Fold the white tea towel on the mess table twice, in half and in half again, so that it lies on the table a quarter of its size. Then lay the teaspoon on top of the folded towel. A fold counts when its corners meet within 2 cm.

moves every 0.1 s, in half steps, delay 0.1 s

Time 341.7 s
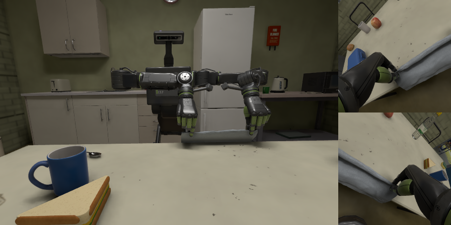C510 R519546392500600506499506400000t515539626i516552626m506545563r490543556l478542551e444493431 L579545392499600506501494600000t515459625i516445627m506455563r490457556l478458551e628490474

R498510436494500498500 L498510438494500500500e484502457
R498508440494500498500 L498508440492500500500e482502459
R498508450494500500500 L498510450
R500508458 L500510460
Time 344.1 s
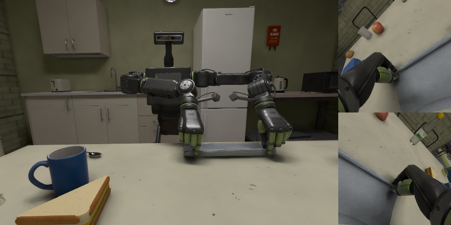C510 R519553366500600500499500400000t515539625i516553626m506544566r490542557l478541552e454497432 L579552366500600500501500600000t515460624i516445626m507456566r490459558l478459552e619492456

Rt500487499i498516499m500500506r500499505l501498507 Lt500528500i499474499m500501508l500501504
Rt500487500i499514500m500501503 Lt500519499i499482498r500500502
Rt500494500i500506500m500500502r500500502 Lt500507499i500495499m500500504r500500502l500500502
Rt500499500i500501500r500500502l500500501
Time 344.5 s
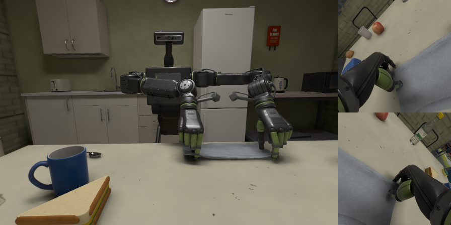C510 R519553366500600500499500400015t515526624i515568625m506545572r490541563l479539558e453497432 L579552366500600500501500600032t515486624i515420625m507457573r490459562l478460556e619492456

Rr500500502 Lr500500502
Rm500499501r500500502 Lr500500502l500500502
Lr500500502
R500494502m500499501r500499501 L498494502
R500492502 L498492502l501501501
R498488502 L498488502
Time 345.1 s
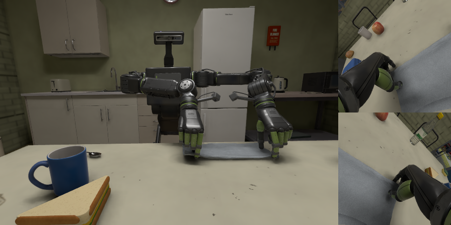C510 R519552366500600500499500400015t515526624i515568625m506543574r490541566l478539559e454497432 L579551366500600500501500600032t515486624i515421625m507456574r490459565l478460559e619492456

R498482502 L498482502
R498474502 L498472502
R496466504 L498466502
R484462505500502498500 L492468504500508500500
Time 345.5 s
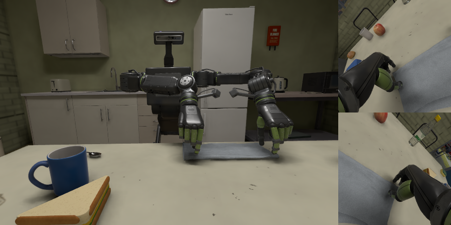C510 R519548366500600500499500400014t515526624i515568625m506543574r490540566l478539559e453495431 L579547366500600500501500600032t515486624i515421625m507456574r490459566l479461560e619491457

R466460505500504498500 L486474507500518500500
R438466508500506500500 L480478511500528500500
R414474509500506500500 L474480511500534500500
R402484510500508500500 L472484511500536500500
